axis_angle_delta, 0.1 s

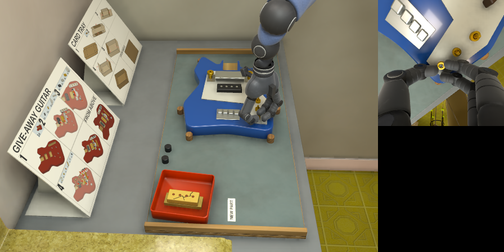R 660 -208 61, -1 0 -100, -56 -83 1, 6, tips 0 -16 159, 15 15 160, -15 8 159. Base. Camera 490 762 911, 29 -68 -67, -93 -35 -5

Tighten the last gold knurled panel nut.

position: 0.2 0.2 0.0; rotation: 0.00 0.00 -1.00 23.5; gripper: 0.0; thumb: 0.0 0.6 -0.3; index: 0.0 -0.6 -0.3; middle: 0.0 -0.2 -0.1
base: 0.0 0.0 0.0
